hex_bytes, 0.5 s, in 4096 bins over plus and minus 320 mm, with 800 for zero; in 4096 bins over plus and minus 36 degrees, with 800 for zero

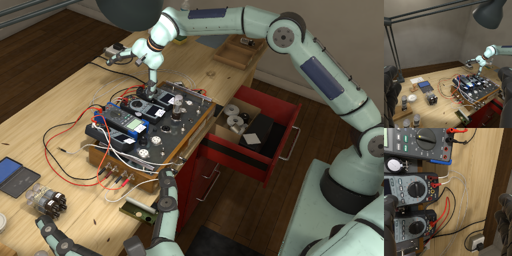R -104 801 1182, -40 89 20, -80 -45 40, 152, tips 0 -92 177, 15 91 178, -15 91 178. L -52 471 360, -43 13 89, 86 -24 45, 152, tips 0 92 177, 15 -91 178, -15 -91 178. Camera 1017, 9 65 76, 99 -14 0

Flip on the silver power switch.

6D585B90B7D17FC800000800800800800800800800800800800800800800800800000800800800800800800800800800
